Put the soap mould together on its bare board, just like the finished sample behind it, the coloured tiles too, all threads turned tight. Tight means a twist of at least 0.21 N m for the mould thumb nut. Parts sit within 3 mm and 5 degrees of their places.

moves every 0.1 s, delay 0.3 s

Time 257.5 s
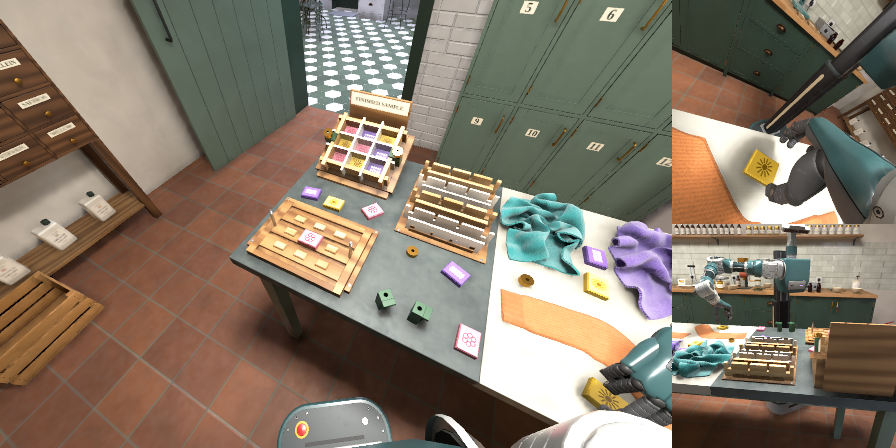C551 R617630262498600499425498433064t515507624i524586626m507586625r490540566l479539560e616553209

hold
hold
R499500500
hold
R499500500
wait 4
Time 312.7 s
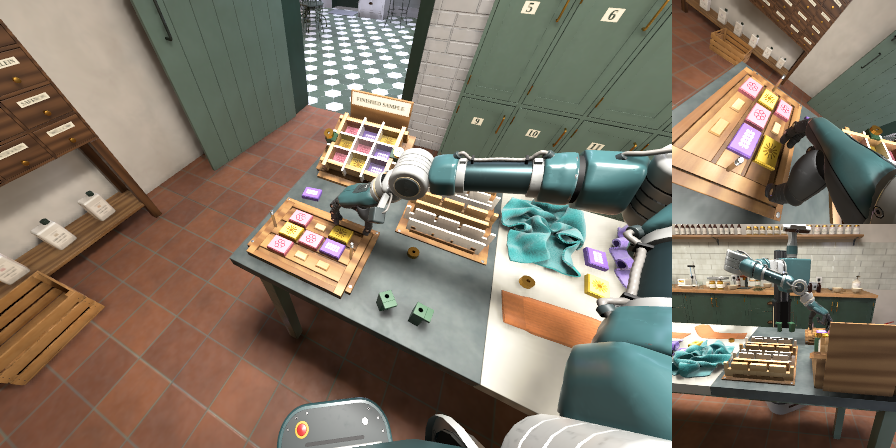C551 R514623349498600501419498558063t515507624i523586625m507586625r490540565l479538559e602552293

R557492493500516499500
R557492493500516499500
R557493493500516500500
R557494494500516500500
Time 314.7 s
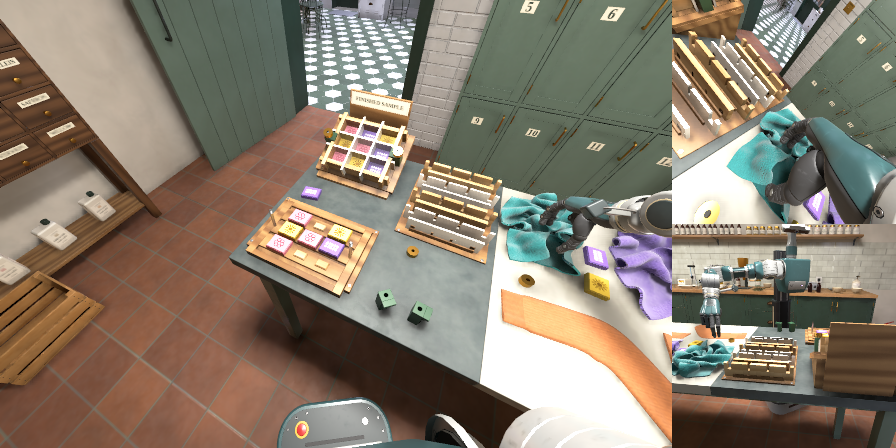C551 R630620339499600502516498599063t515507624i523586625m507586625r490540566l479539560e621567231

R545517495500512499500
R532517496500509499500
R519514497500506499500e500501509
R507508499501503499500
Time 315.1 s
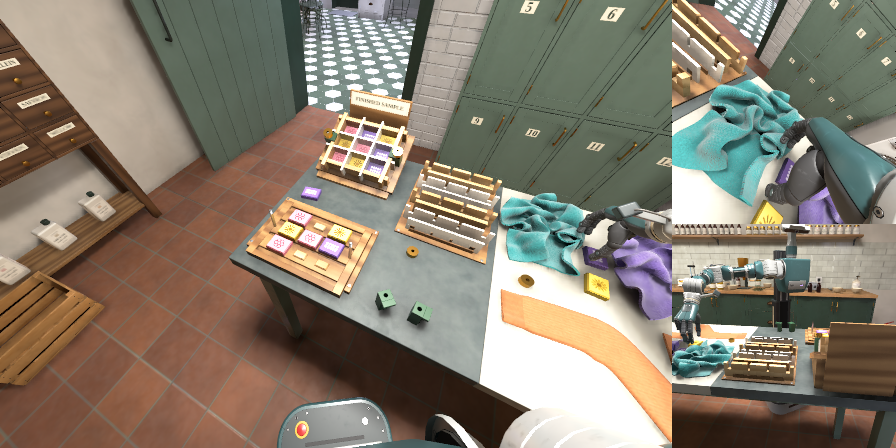C551 R652626337500600502536498593063t515507624i523586625m507586625r490540566l479539560e621565235

R502503499
hold
hold
hold
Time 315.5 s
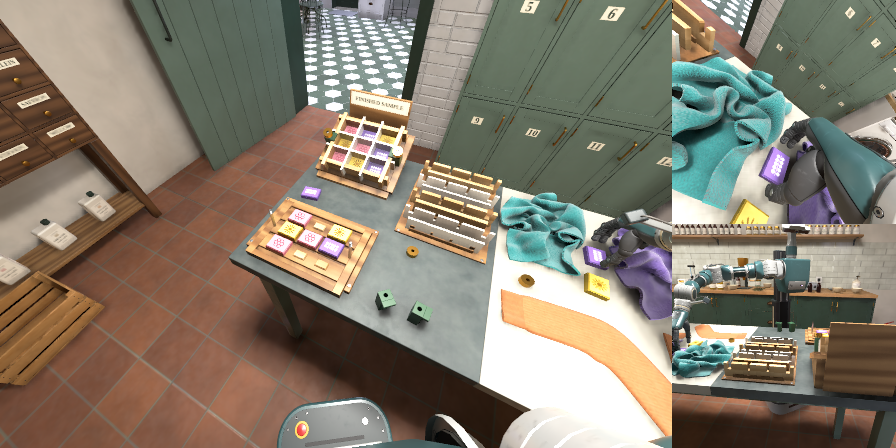C551 R660631336500600502543498590063t515507624i523586625m507586625r490540566l479539560e621565236

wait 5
R498499499
hold
hold
hold
R501501499
R503503499500501500500
R504504499
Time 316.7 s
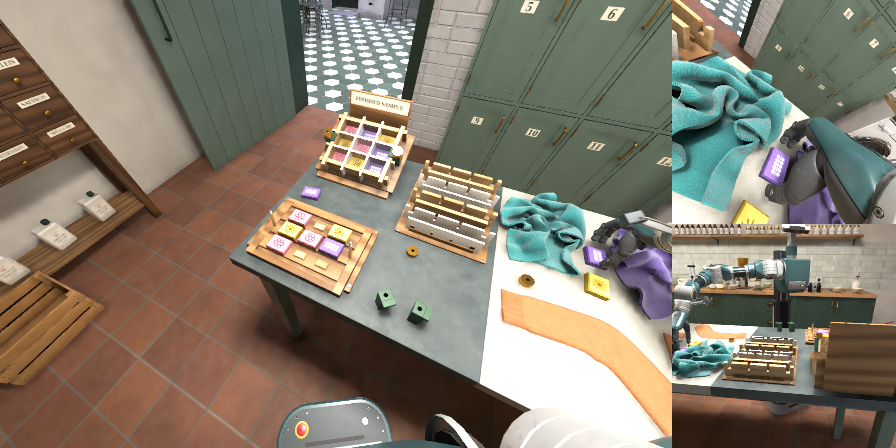C551 R660631336501600502543498590063t515507624i523586625m507586625r490540566l479539560e621565236

R504504499
R502508499
R499512499
R499511499
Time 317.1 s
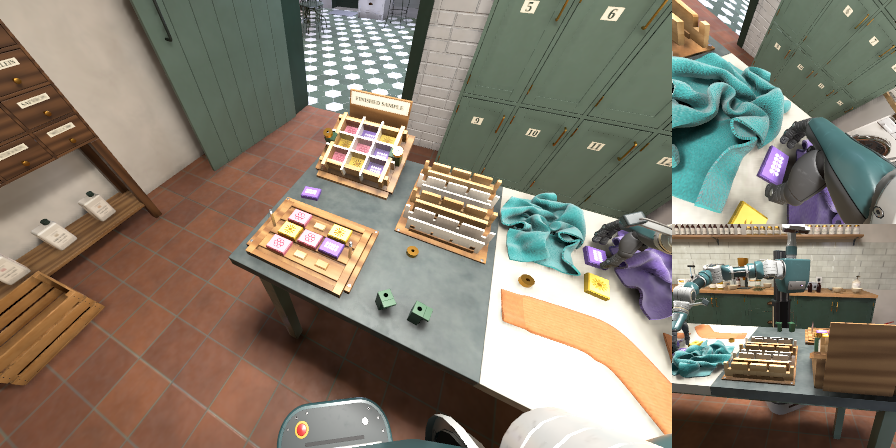C551 R662633336501600502544498590063t515507624i523586625m507586625r490540566l479539560e621564238

R499507499
hold
hold
hold
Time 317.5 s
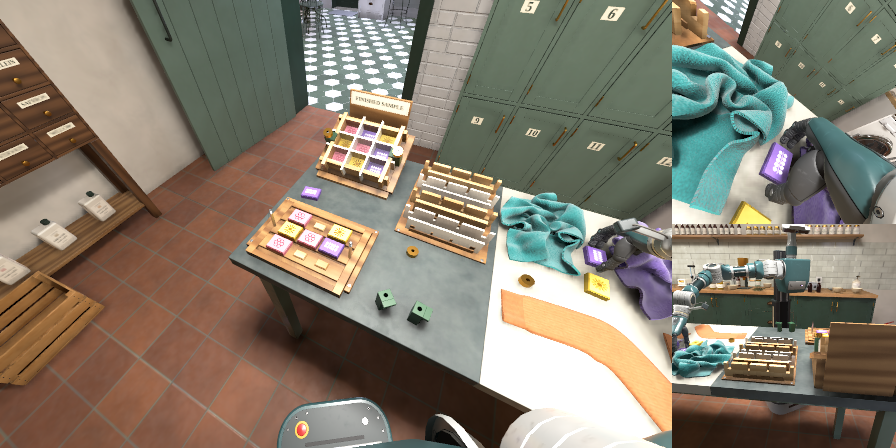C551 R662637336501600502544498590063t515507624i523586625m507586625r490540566l479539560e622564240

R498499498t500505500i501494500m500495500
R498500499
R498500499t500505500m500495500
Rt500504500i500497500m500496500
Rt499500500i499500500m500499500
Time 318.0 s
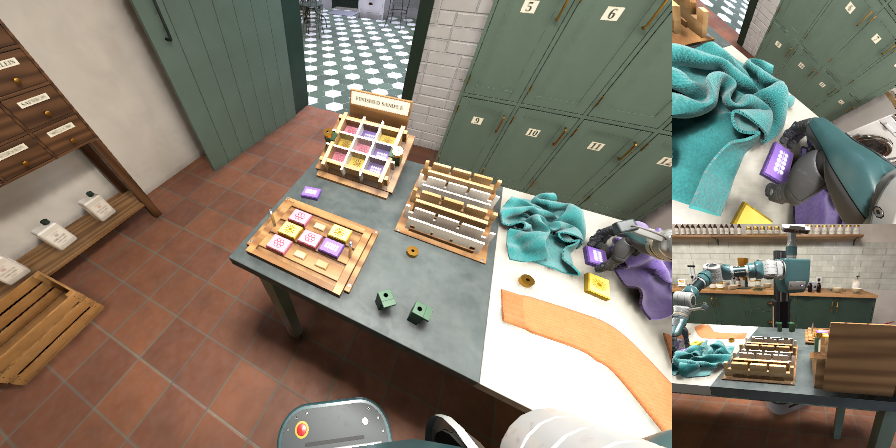C551 R662638336501600502544498590055t515511624i524581625m506582625r490540566l479539560e622564240

Rt500507499i499496500m500497499r500500499l500501499
Rt501515498i499492499m500494498r500500497l500500498
Rt502521497i499490499m500491498l501500497
Rt501519497r500500497l501500497
Ri499490499l502498499
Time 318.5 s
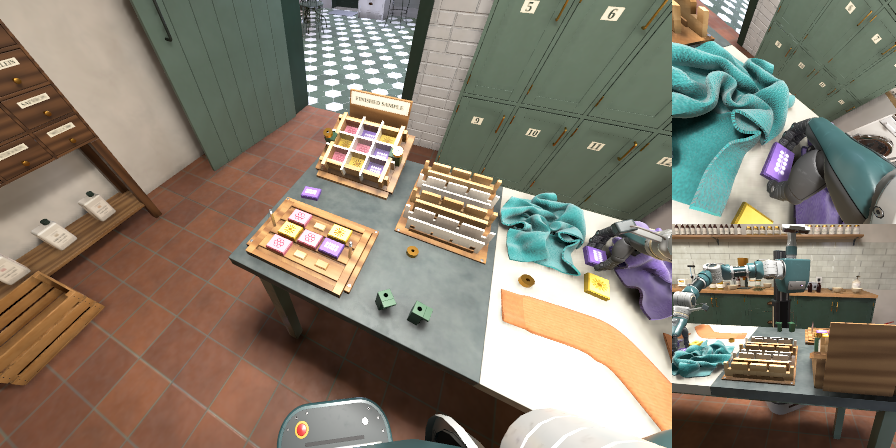C551 R662638336501600502544498590050t515514624i523579625m507579625r490540564l479539558e622564240

hold
hold
Rl501499501
hold
Rl501499502
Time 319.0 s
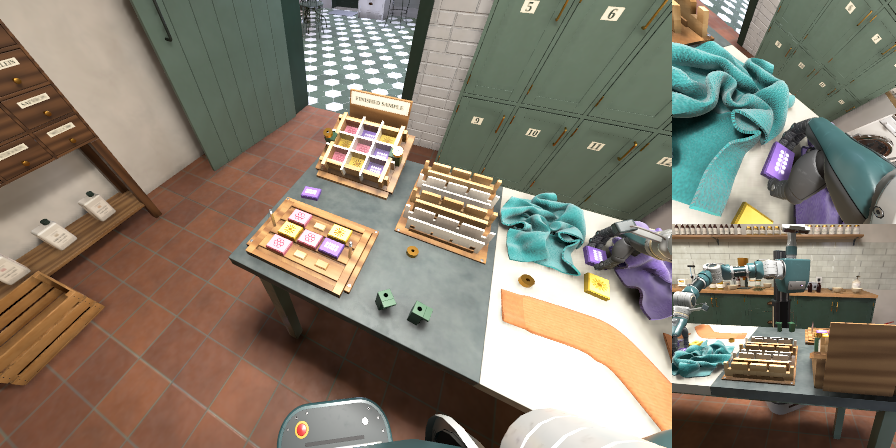C551 R662638336501600502544498590049t515515624i523579625m507579625r490540562l481536558e622564240

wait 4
R498488499
R498476499
R495466499
R491465498500498500500
R478472499499495500500
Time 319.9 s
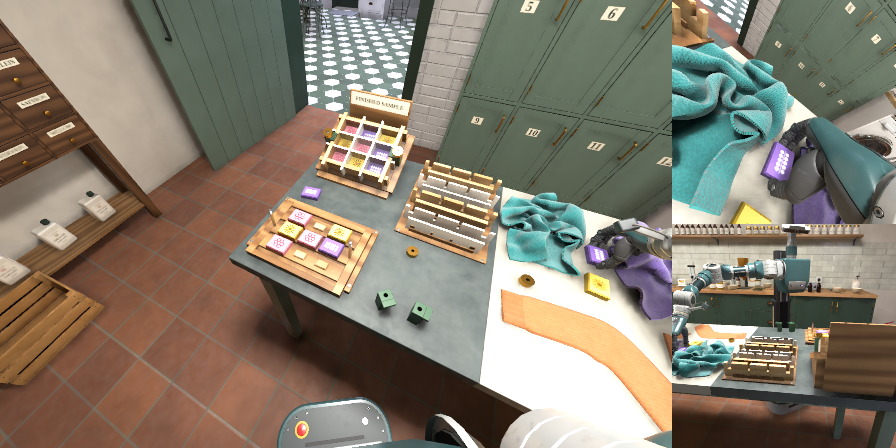C551 R662632336501600502544498590049t515515624i523579625m507579625r490540562l481536558e621564238

R465481498499491500500
R452488498500488500500
R446490497500486500500
R442490497500485500500e498505487
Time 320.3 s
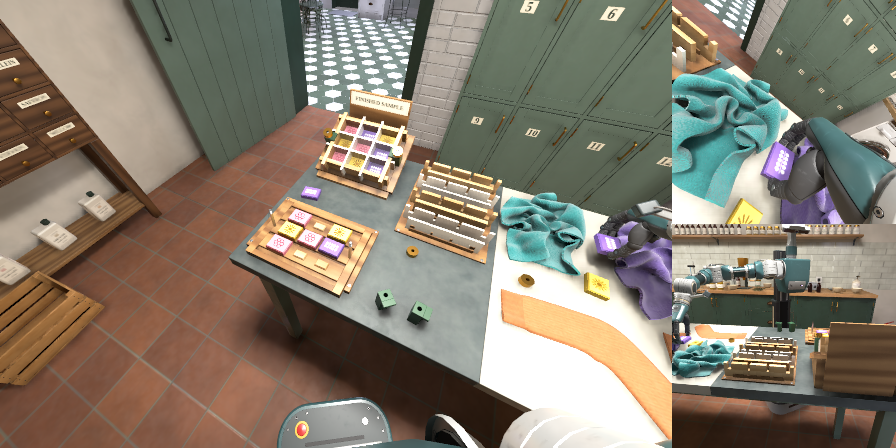C551 R654623336501600502538498592049t515515624i523579625m507579625r490540562l481536558e621565233

R442491497500485500500e498506490
R442492497500485501500e498505491
R442492497500485501500
R441492498500486501500
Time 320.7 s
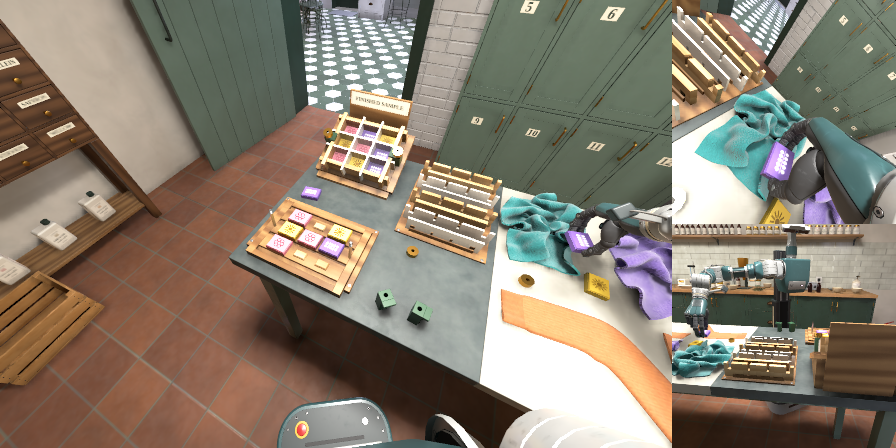C551 R633619335501600502519497598049t515515624i523579625m507579625r490540562l481536558e621567227

R441493497500486500500
R442493498500485500500e501501506
R442493497500485501500
R442493497500485501500
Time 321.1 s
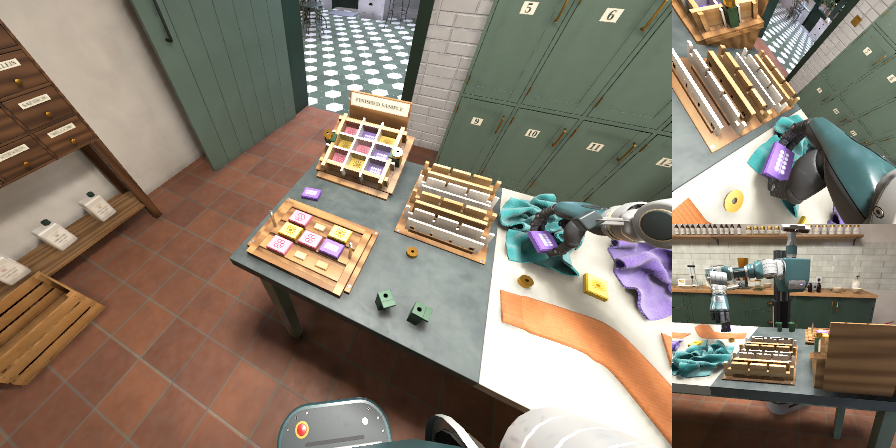C551 R609617334501600503499497600049t515515624i523579625m507579625r490540562l481536558e620567226

R442494497500485501500
R442495497500485500500
R441494498500485501500
R441494498500485501500
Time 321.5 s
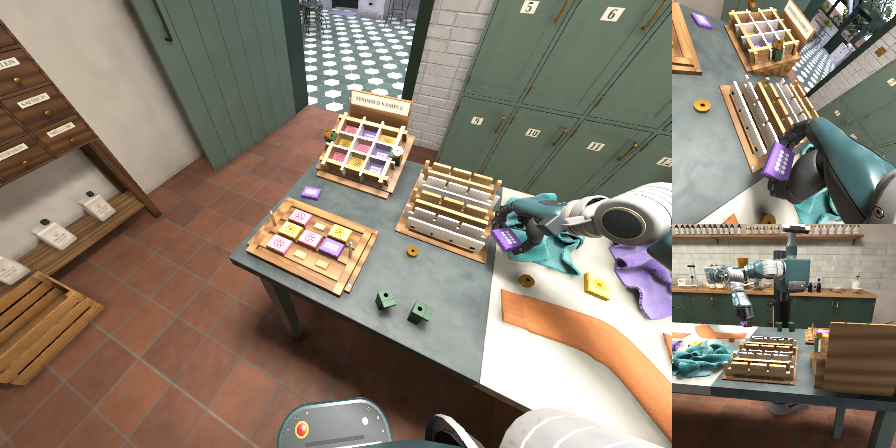C551 R586614333500600503478497598049t515515624i523579625m507579625r490540562l481536558e621565231

R442495498500485501500
R442496497500486500500
R442496497501486500500
R442496497501485500500
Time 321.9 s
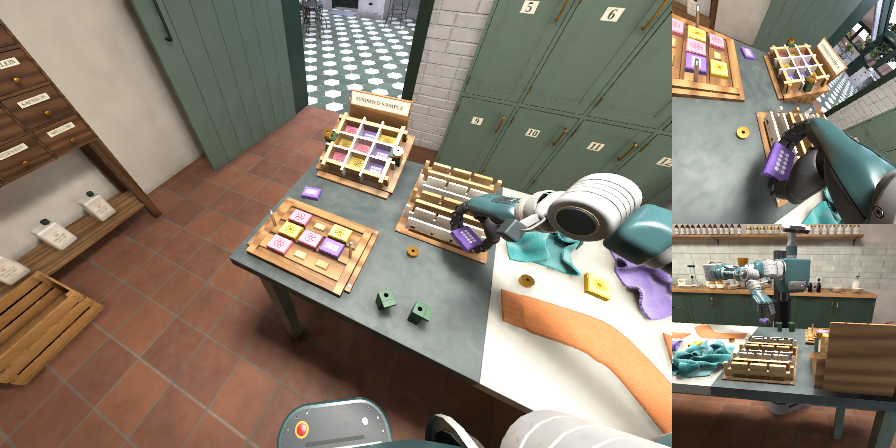C551 R560612332499600503456497590049t515515624i523579625m507579625r490540562l481536558e622561242

R442497497500485501500
R442497497500485501500
R442497497500485500500e482482550
R442498497501486500500
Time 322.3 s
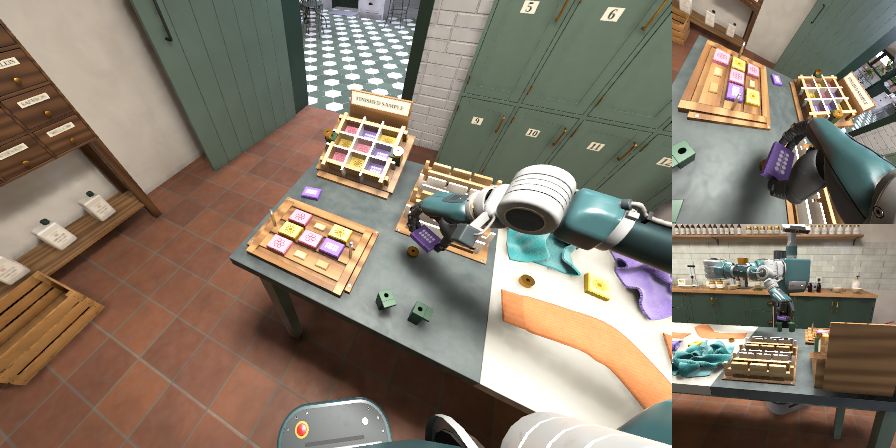C551 R536611331499600503438497579049t515515624i523579625m507579625r490540562l481536558e620557259

R443498497501486500500
R442501496500485501500
R443503497500485501500
R446511498500487501500e463497545
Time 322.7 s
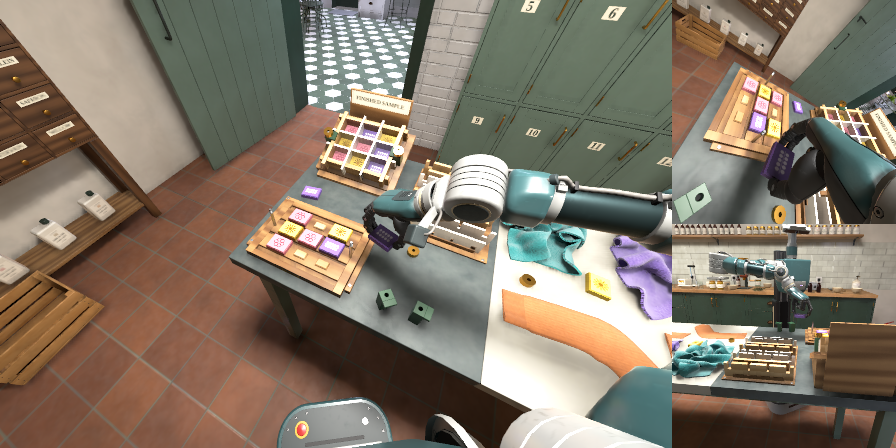C551 R513609329499600503423497564049t515515624i523579625m507579625r490540562l481536558e611550281

R452520497501488500500e466502539
R464530497501491500500e471511530
R476536497501494501500
R487532498500497501500
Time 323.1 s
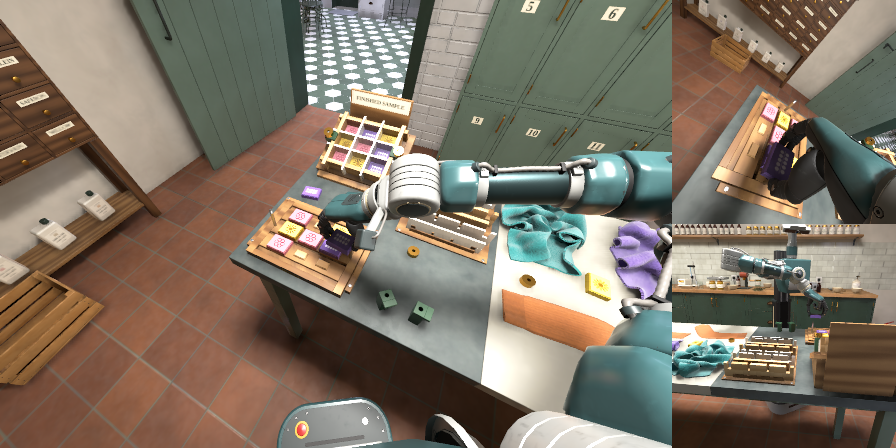C551 R493616328498600503413497549049t515515624i523579625m507579625r490540562l481536558e596549299

R493524499500498501500
R497513499
hold
R499501499
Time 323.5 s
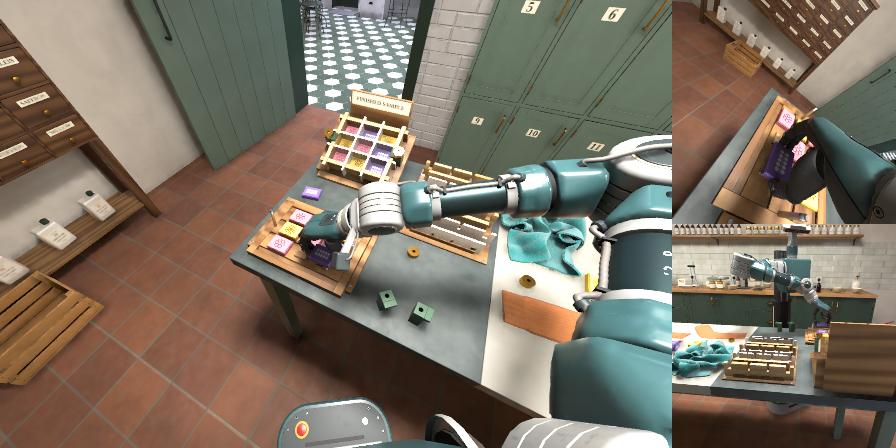C551 R487627328497600502411496545049t515515624i523579625m507579625r490540562l481536558e589556306

hold
hold
hold
hold
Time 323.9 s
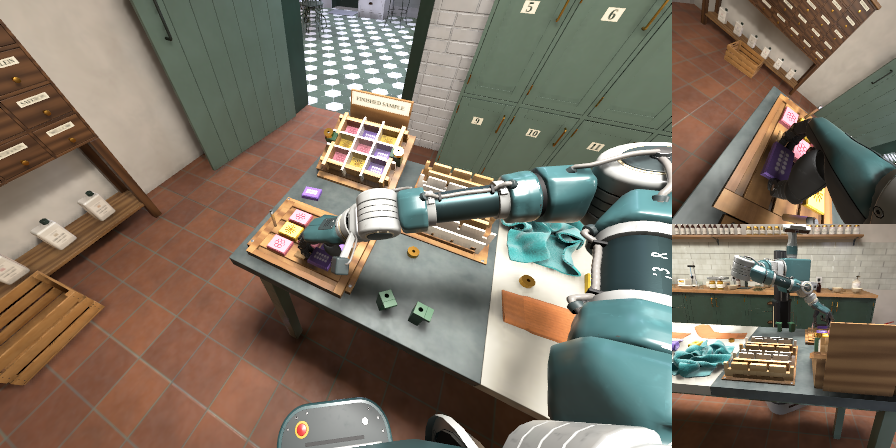C551 R487629328497600502411496545049t515515624i523579625m507579625r490540562l481536558e589557306

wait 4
R500500499
hold
hold
hold
R500502498499500499500
R501504497498500499500
R501507497
R500508498499500500500
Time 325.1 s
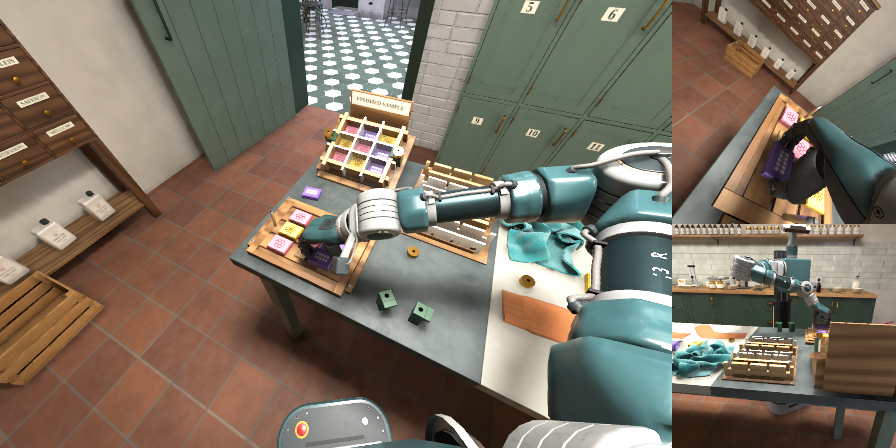C551 R488629328497600502411496545049t515515624i523579625m507579625r490540562l481536558e589557306

R499508499
R499507499
R499506499
R499504499
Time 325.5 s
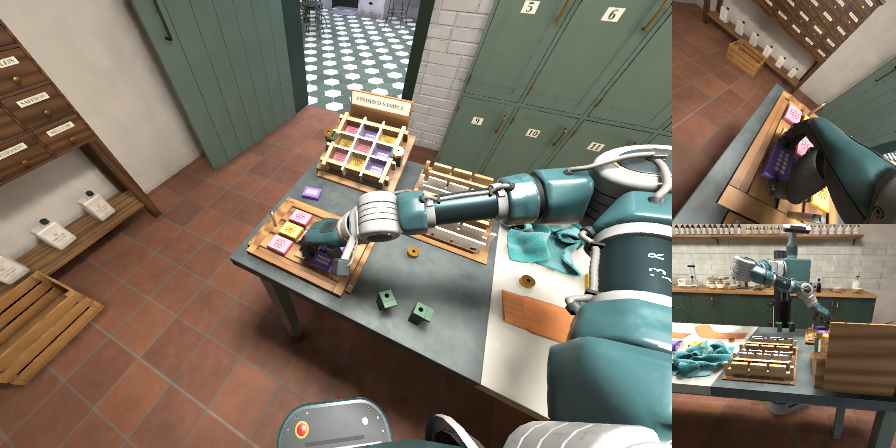C551 R488632328497600500411498545049t515515624i523579625m507579625r490540562l481536558e589559306

hold
R500501499
hold
hold
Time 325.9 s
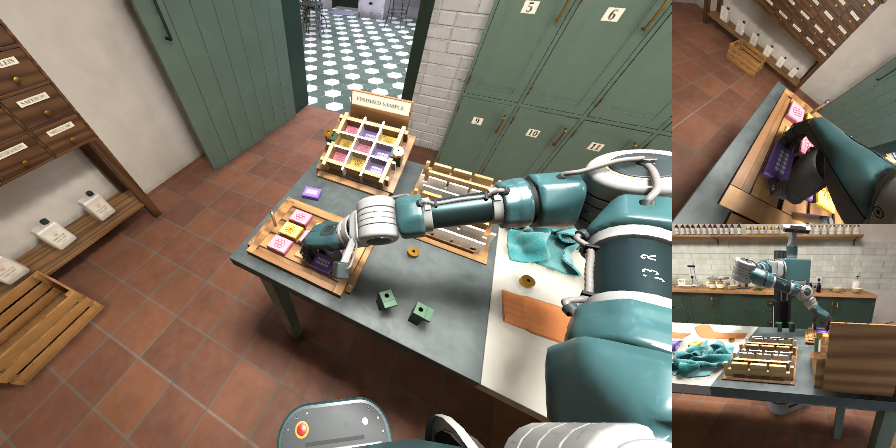C551 R488634328497600500411497545049t515515624i523579625m507579625r490540562l481536558e589560306

Rt500509499i500495499m500496499
R500500499t500499500i500499500m500499500
Ri500501500m500501500
Rt500499500i500502500m500502500
Rt500498500i500502500m500502500
R499497499t500497500i500503500m500503500
R499488499500501500500t500493500i500505500m500505500r500500501l499501500
R499475502500502500500t500495500r500500502
R502462510500506500500l499502500e504474496
R504455520500511500500r500500502
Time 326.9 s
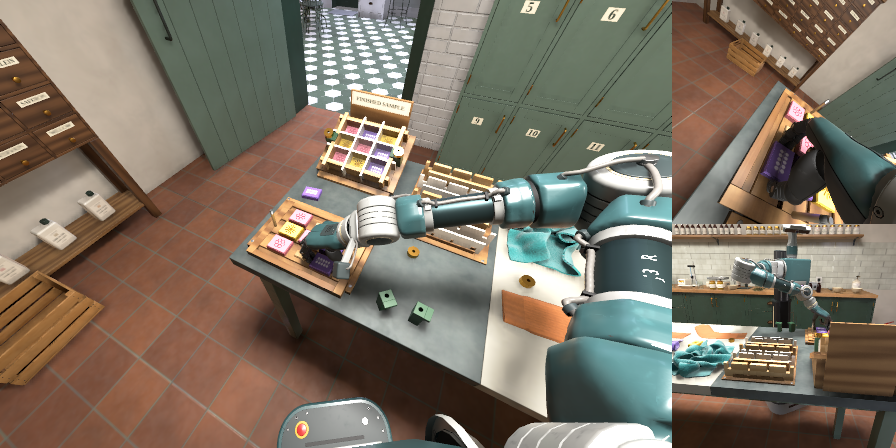C551 R488632327497600500411498545058t515510624i524583625m507583625r490540562l480536558e589559306

R506459529500516499500r500500502
R506469533500519499500l500501501
R505484535501521499500
R503495535501521500500
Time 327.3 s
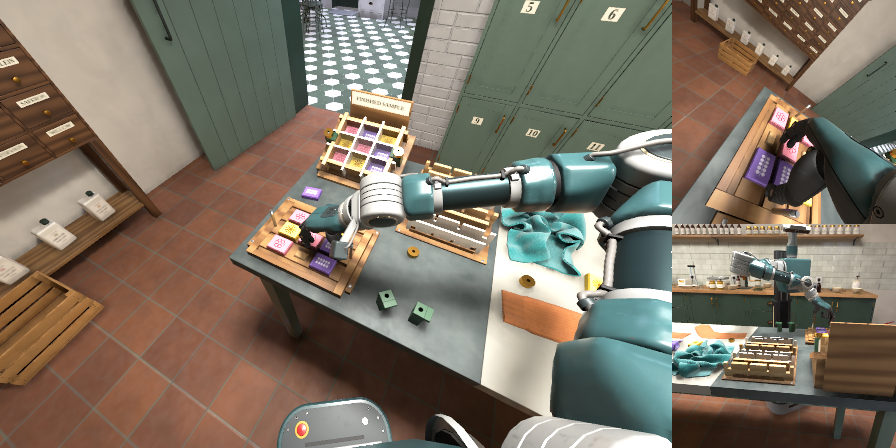C551 R490616335497600500418498557064t515507624i524586625m507586625r490540565l479538558e590549305

R501504534501520500500
R500506534501520499500l500501500e483501512
R498507534501520499500
R496507534501521499500
